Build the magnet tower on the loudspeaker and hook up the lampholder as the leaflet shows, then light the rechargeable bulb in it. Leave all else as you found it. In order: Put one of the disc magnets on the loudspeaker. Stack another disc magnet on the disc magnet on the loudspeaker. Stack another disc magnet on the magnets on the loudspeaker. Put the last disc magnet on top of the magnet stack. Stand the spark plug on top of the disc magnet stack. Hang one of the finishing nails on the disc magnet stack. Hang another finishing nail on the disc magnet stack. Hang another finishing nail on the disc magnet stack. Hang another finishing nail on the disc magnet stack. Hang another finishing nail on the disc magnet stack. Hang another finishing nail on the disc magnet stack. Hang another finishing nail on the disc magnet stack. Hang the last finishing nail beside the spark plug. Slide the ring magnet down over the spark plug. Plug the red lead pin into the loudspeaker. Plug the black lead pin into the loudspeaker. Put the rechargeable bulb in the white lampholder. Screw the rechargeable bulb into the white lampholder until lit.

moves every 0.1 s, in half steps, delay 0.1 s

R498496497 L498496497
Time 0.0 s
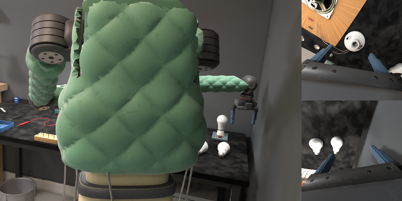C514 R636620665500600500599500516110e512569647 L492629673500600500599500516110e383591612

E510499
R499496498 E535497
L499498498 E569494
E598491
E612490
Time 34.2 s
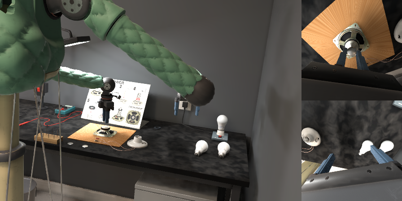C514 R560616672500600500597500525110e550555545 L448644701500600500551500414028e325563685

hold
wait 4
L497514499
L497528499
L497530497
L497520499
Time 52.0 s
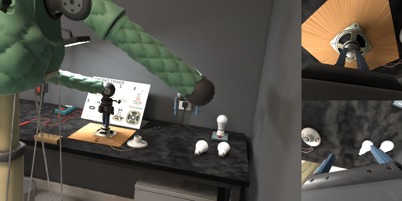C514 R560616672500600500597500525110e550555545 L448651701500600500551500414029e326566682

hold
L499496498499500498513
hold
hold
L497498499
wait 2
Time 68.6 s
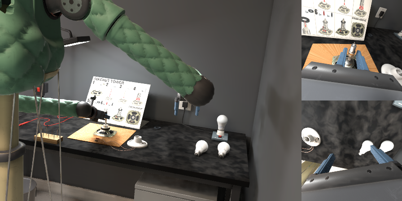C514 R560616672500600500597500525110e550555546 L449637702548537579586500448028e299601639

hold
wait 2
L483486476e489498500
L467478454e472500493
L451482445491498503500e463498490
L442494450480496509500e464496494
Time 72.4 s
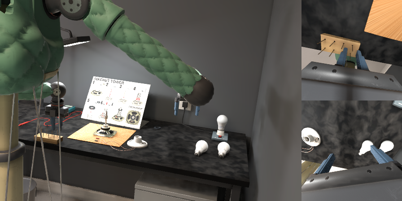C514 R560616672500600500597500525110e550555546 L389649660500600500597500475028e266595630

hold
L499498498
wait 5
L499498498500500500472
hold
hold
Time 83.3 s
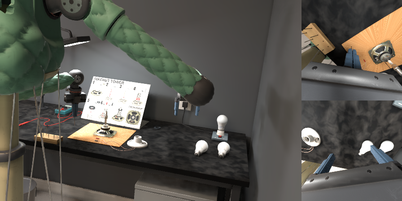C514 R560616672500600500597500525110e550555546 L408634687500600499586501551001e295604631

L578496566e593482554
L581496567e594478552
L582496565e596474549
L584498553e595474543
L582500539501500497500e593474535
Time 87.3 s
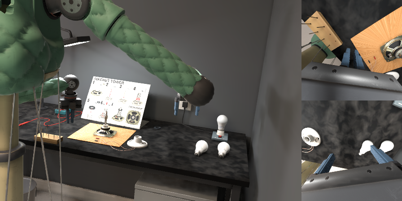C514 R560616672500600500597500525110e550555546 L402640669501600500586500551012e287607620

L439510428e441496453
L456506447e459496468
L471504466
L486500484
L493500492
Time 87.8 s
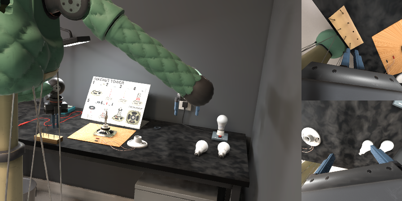C514 R560616672500600500597500525110e550555546 L389642653501600500586500551012e272606608

L497498497
hold
hold
hold
hold
L497514499502500499500
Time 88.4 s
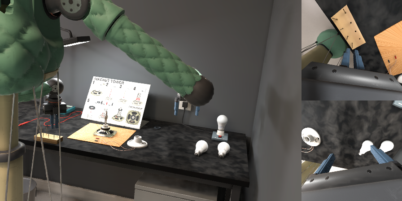C514 R560616672500600500597500525110e550555546 L388642652500600499586500551012e271606607

L497528499
L497530499
L497522499
L497512499
L497504499
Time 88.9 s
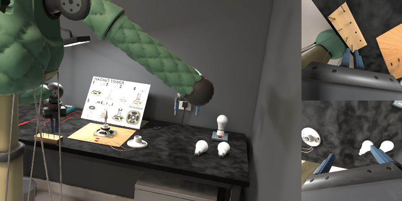C514 R560616672500600500597500525110e550555546 L388648652500600500586500551012e271606606

hold
hold
L497498499500500500487
hold
hold
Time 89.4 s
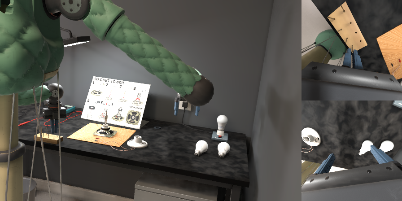C514 R560616672500600500597500525110e550555546 L388649652500600500586500551001e271606606

hold
hold
hold
L499466498
L504434501e517500524
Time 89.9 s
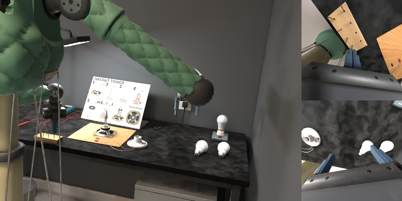C514 R560616672500600500597500525110e550555546 L388648652500600500586500551001e271606606

L529426515e546506541
L558438533e580512553
L584462547501500502500e605514557
L596486551e613510556
L599496552e612506554
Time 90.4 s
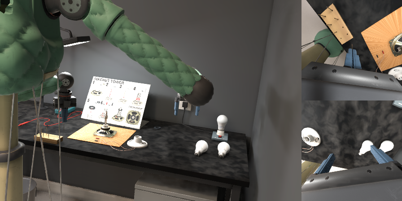C514 R560616672500600500597500525110e550555546 L402634660500600500586500551001e284608615

L599496554e610500553
L599494554e609494551
L599496552502500499500e610488548
L599496552e610484548
L598496555502500499500e608480547
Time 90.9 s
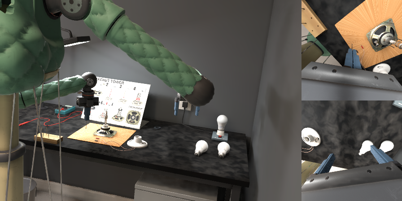C514 R560616672500600500597500525110e550555546 L428634674499600500586501551001e311608628

L597498559e608474549
L589500560e599468546
L570502560
L545504556502500499500
L516508541
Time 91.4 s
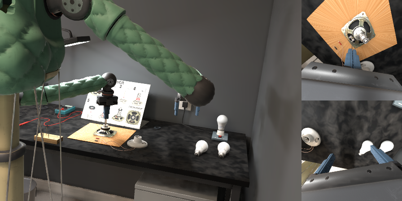C514 R561616672500600500597500525110e550555546 L451635690498600501586501551001e336601639

L500506523
L492508513
L493508509
L494506506
L495502504
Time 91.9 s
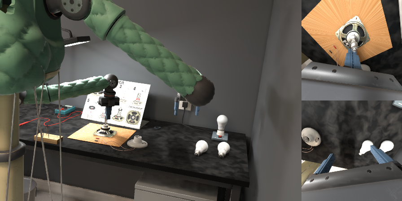C514 R560616672500600500597500525110e550555545 L452638696499600501586500551001e338599641

hold
hold
hold
L497498499502500499510
L497498499502500499509
hold
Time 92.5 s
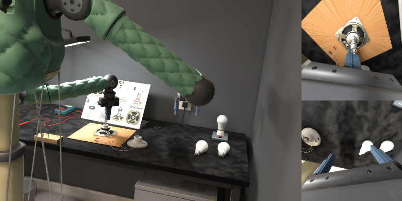C514 R560616672500600500597500525110e550555545 L452638696499600502586500551007e338599642

hold
hold
hold
L497496499
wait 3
L504486475500500500503
L504476450500504500500
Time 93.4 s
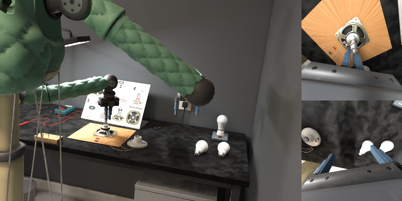C514 R560616672500600500597500525110e550555545 L451638696499600502586500551009e338599642

L470478438499514498500e471510491
L429490442500524500500
L401500458498528501500
L393506467498530501500
L393510472497530499500
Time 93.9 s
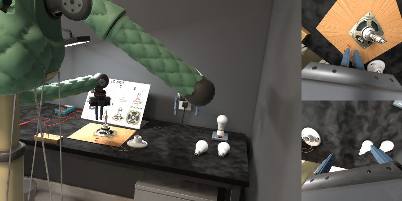C514 R560616672500600500597500525110e550555545 L438635683499600502593500536012e324603638

L391510472498530501500e392494502
L393510472498528501500e393488503
L391508474498528501500
L393510472498530501500
L391510472498530501500
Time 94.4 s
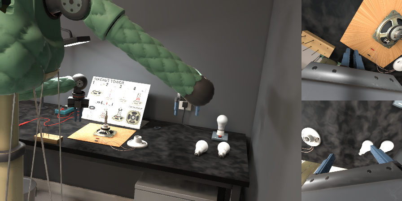C514 R560616672500600500597500525110e550555545 L410638676500600501600500510012e294602636

L391510472498528501500
L391508474500528500500
L395508473500528500500e396460494
L402508475498526501500
L428506481498520501500
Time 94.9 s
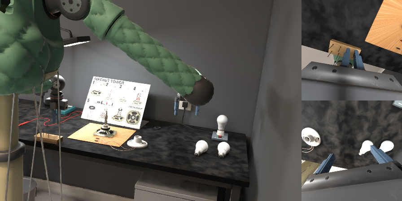C514 R560616672500600500597500525110e550555546 L383641669500600501599500484012e264594632

L453504487498512501500
L479500495500506500500
L490498497
hold
L496498499
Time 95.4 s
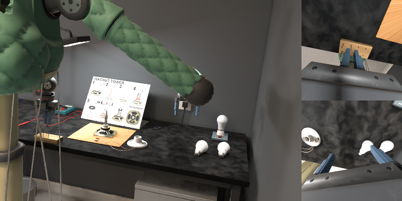C514 R560616672500600500597500525110e550555546 L374642667500600500597500475012e253588631

hold
hold
hold
hold
L499512498
L499528498
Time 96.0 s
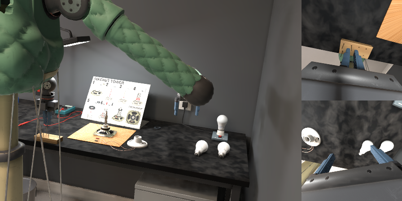C514 R560616672500600500597500525110e550555546 L374642667500600500597500476012e253588631

L497530499
L497524499
L497512499
hold
hold
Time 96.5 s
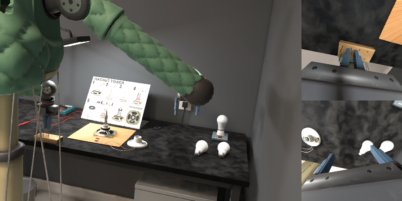C514 R560616672500600500597500525110e550555546 L374648667500600500597500476012e254589629

hold
L497498499500500500487
hold
hold
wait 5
L499470498
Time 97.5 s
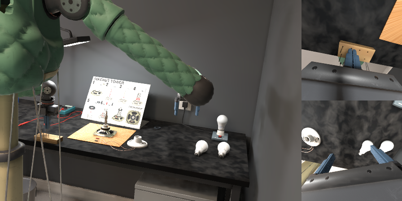C514 R560616672500600500597500525110e550555546 L374648667500600500597500476001e254589629

L503440501
L522426515
L545434533e554504551
L569458546e579510557
L583484556498500501500
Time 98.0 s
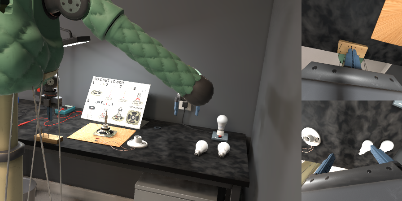C514 R560616672500600500597500525110e550555546 L379636670500600500597500475001e258589635

L588496558
L589496560
L586496559
L589496560
L589496560
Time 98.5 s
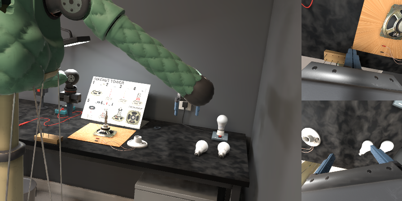C514 R560616672500600500597500525110e550555546 L402634686499600499597500476001e283592647

L586496559499500498500
L587496561e602484545
L588496563e605478546
L585496561
L584496560
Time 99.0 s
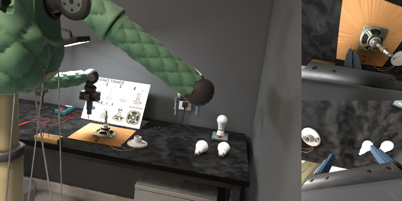C514 R560616672500600500597500525110e550555545 L426634702500600498597500476001e308590658

L585498549500500500500
L584500534
L565504503
L541506477
L517508471
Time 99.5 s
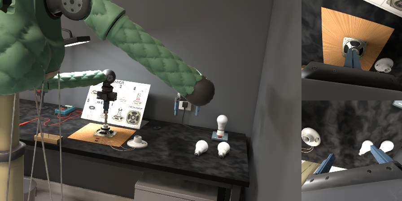C514 R560616672500600500597500525110e550555545 L448635713499600497597500476001e331585663

L503506478
L499508484
L495508487
L497506491
hold
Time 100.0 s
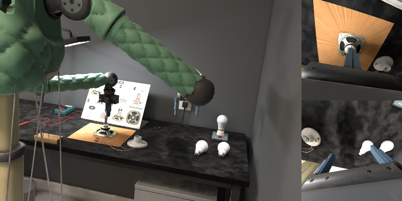C514 R560616672500600500597500525110e550555545 L450638708499600498597500476001e333587661

L499498496
hold
hold
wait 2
L497496499500500500510
L497496499500500500509
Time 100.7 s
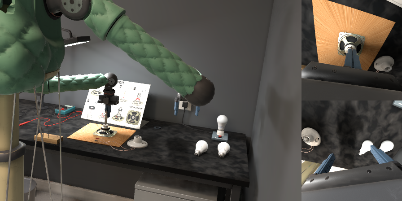C514 R560616672500600500597500525110e550555545 L450638707499600498597500476001e332587660

hold
hold
hold
hold
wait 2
L498486524500502500503
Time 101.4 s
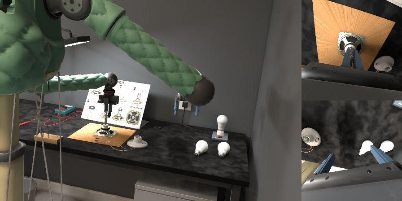C514 R560616672500600500597500525110e550555545 L450638707499600498597500476009e332587660

L490476544500504500500e513472531
L457476534502514499500
L421486504501522497500
L408494468499524498500
L413498439500526500500
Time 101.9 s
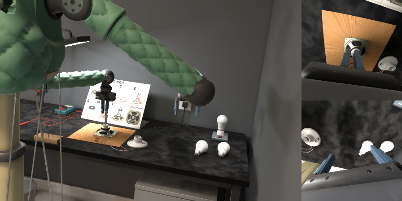C514 R560616672500600500597500525110e550555545 L442635713500600499594500467012e324585664

L418506423500526500500
L422508423500526500500
L424510423500526500500e422504483
L423510425500524500500e420500483
L420512424500524500500
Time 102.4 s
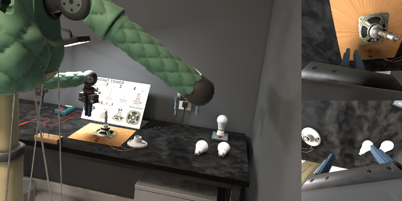C514 R560616672500600500597500525110e550555545 L421636695500600500584500446012e300588659

L421510426500526500500
L420510424500526500500
L421508426500524500500
L423510425498524501500
L423510425498524501500
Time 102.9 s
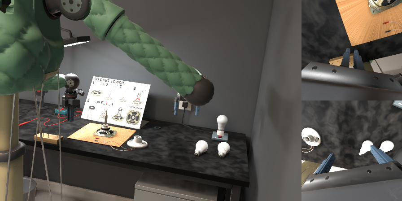C514 R560616672500600500597500525110e550555545 L400639675500600500569500428012e276587652

L426510426500524500500
L428510432500524500500e432476481
L446506449500516500500
L465504468500510500500
L483500483
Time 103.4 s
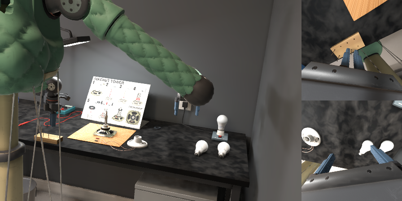C514 R560616672500600500597500525110e550555546 L383642658500600500553500416012e257582645

L491498493500502500500
hold
hold
hold
hold
hold
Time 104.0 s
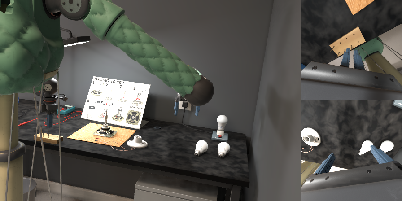C514 R560616672500600500597500525110e550555546 L380642656500600500551500414012e255581644

L497514499
L497528499
L499530498
L499524498
hold
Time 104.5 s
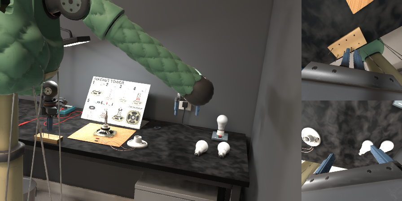C514 R560616672500600500597500525110e550555546 L380647656500600500552500414012e255582643

L497502499
hold
hold
L499498498500502500487
hold
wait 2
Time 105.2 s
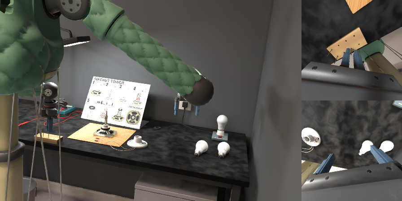C514 R560616672500600500597500525110e550555546 L381649656500600500551500414012e256583643

hold
hold
hold
hold
L497470499
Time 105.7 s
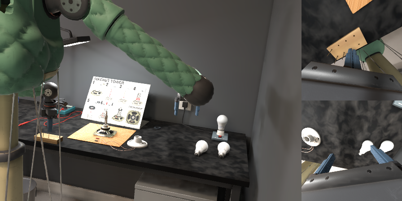C514 R560616672500600500597500525110e550555546 L381649656500600500551500414001e256583643

L502440499
L525426510
L552434522
L579460532e587514548
L592484538498500501500
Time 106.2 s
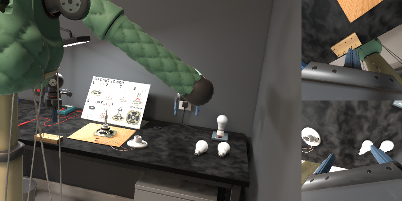C514 R560616672500600500597500525110e550555546 L388635659500600500551500414001e260582647

L599494542
L599498540
L601498541
L597496540
L599496542500500500500
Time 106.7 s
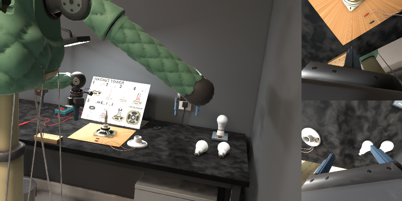C514 R560616672500600500597500525110e550555546 L414634670499600499551500414001e286587657

L599496542
L597496540
L599496540e611486527
L599496542
L595496543
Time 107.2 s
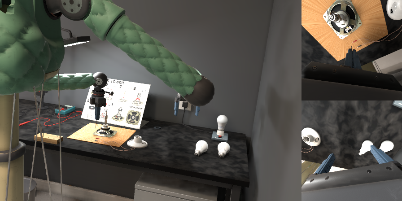C514 R560616672500600500597500525110e550555545 L441634681499600499551499414001e314586663

L590496551
L581496563500498500500
L551498580
L519500584502500499500
L483504565
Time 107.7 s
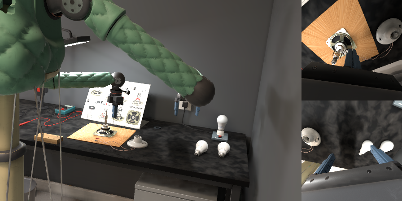C514 R561616672500600500597500525110e550555545 L461635698498600498551499414001e338580668

L464506536
L464508513
L475506500
L485506495
L487508494
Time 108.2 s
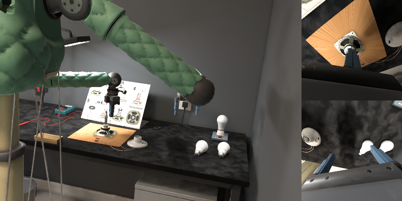C514 R560616672500600500597500525110e550555545 L455637705499600499551500414001e334579670

L492506494
L492502496
hold
hold
hold
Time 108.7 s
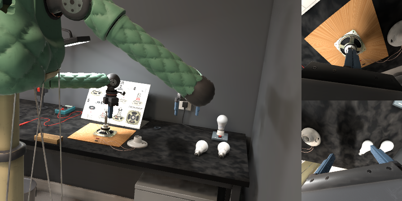C514 R560616672500600500597500525110e550555545 L454638704499600499551500414001e332579669

hold
L499498498500500500510
L499498498500500500509
hold
L497496499
hold
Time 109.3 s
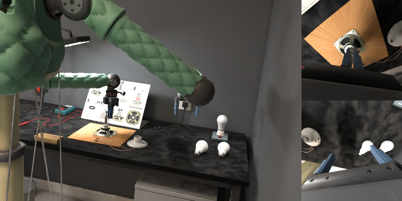C514 R560616672500600500597500525110e550555545 L454639704498600499551500414009e332579669

hold
hold
L515484520500502500503e535478515
L523474541500504500500
L489474553500512500500
L439488549500520500500
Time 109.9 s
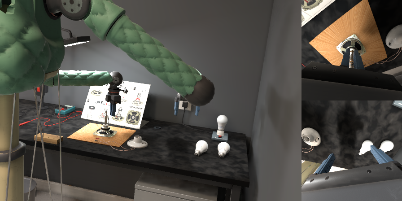C514 R560616672500600500597500525110e550555545 L456636710498600499549500413012e336576672

L405492520499524498500
L397496479499524498500
L404500443500522500500
L415500426500522500500
L415504422500522500500e415506487
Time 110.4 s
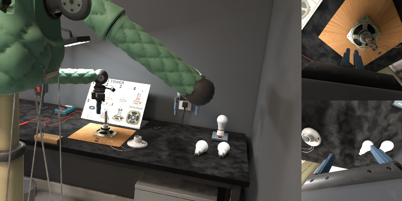C514 R560615672500600500597500525110e550555545 L433635707499600499530500405012e315576674

L412510425500522500500
L410510430500522500500
L410510430498522501500
L407510429497522499500
L407510429499522498500
